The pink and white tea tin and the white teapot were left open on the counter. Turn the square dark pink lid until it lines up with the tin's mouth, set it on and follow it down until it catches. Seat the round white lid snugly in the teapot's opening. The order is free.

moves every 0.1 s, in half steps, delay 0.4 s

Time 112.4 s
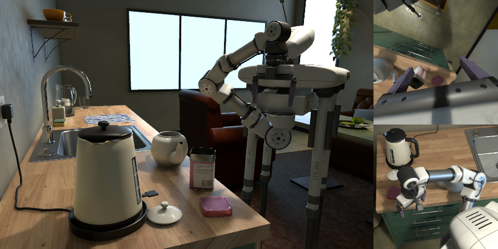C512 R573531482500600501583500444110e525517545

hold
R495504490
R485510472500502500500
R471516449500512500500
R459522430500524500500
R453530419500532500500
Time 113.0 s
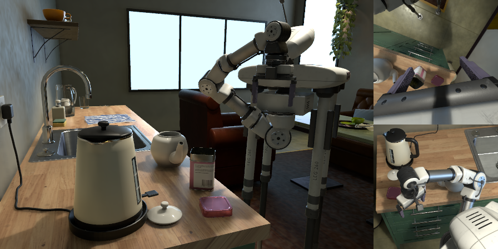C512 R572531481500600501583500444110e525517545

R451534416500538500500
R448538416499540502500e494510456
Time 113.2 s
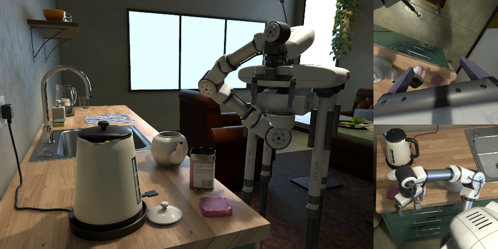C512 R571532478500600501582500443110e525517543

R446542420497540501500e481530443
R444548423497540501500e479534450
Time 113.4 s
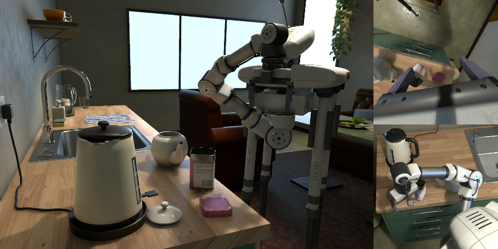C512 R566535471500600501576500436110e525517541

R442554426497540501500e491520461
R443558432499540502500
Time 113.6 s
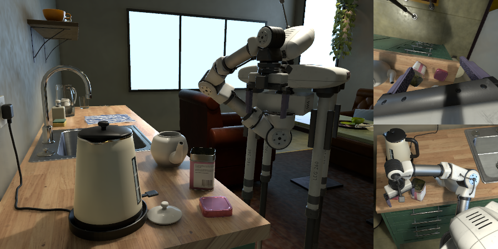C512 R560539460500600501564501423110e525517535

R442562438499542502500e484532464
R440568444499540502500e475548464
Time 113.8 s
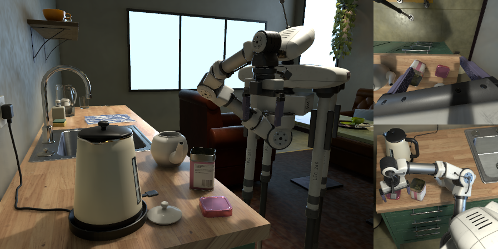C512 R556543454501600501556500417110e523519532

R437576449498538499500
R438582457498528499500
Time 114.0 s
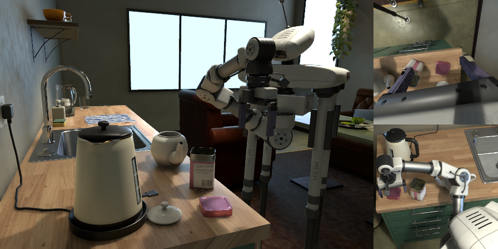C512 R548550445500600501541501409110e522522526

R437586465499516502500
R439588474
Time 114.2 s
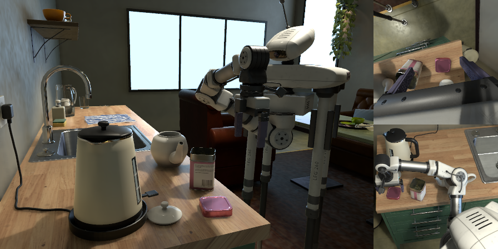C512 R544555441500600501530501405110e521524524

R443586481
R457570490
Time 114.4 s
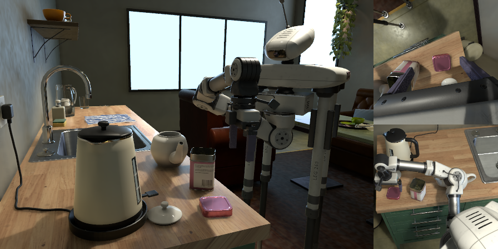C512 R536565435501600501516500401110e518531520

R470548495
R484526499
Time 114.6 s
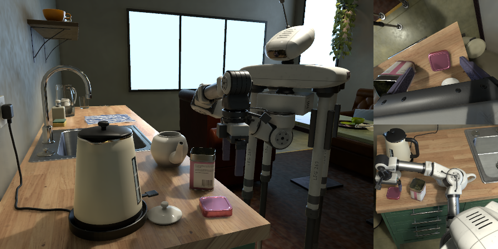C512 R530574432500600501514501401110e516536519

R493510500
hold
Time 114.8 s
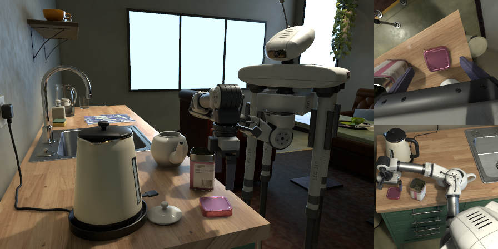C512 R525582431500600501514501401110e514540519

hold
R500502500
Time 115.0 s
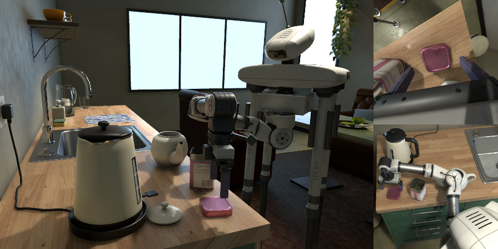C512 R523585430500600500514500401110e514542519

R497520498
R493542496
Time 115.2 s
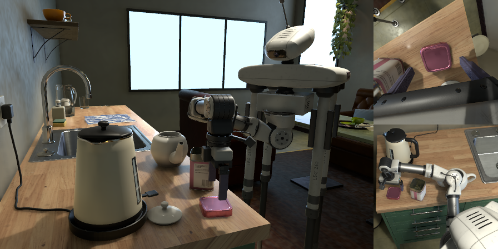C512 R523585430500600500514500401110e513542519

R496554495
R499554497
R500542500
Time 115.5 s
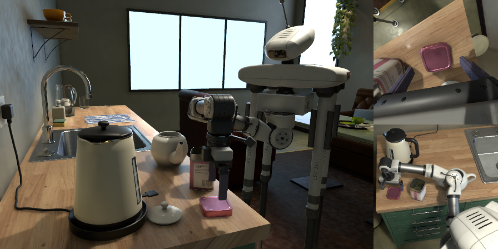C512 R523585430500600500514500401110e513542519

R499530502
R500516500
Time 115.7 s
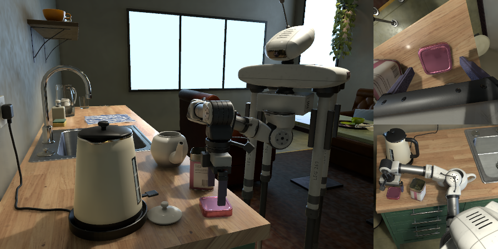C512 R522590430500600500514500401110e513544519

hold
hold
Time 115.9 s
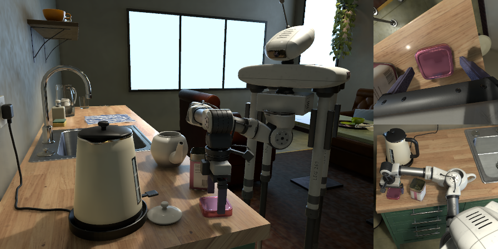C512 R522596430500600500514500401110e512547519

R500498500500500500460
R500498500500500500460
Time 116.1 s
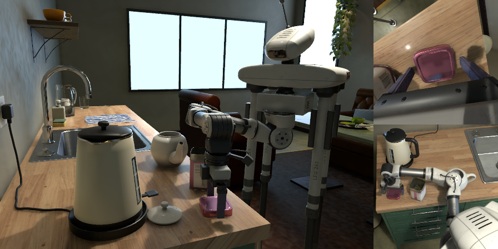C512 R522598430500600500514500401110e512548519

R500500500500500500460
R500500500500500500460
R500500500500500500460
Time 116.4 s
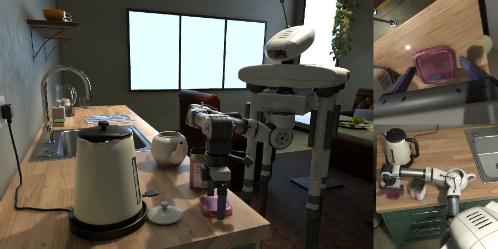C512 R522599430500600500514500401110e511549519

R500500500500500500490
R500500500500500500490
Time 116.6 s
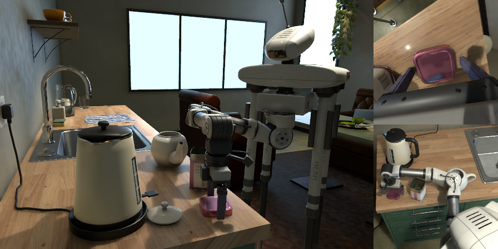C512 R522598430500600500514500401107e511549519

R500500500500500500490
hold
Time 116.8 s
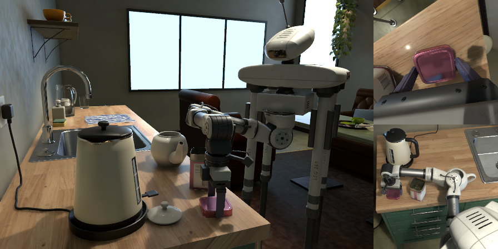C512 R522598430500600500514500401089e511549519

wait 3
R504482500
R512460500
R521430501
R527412502
R529398506
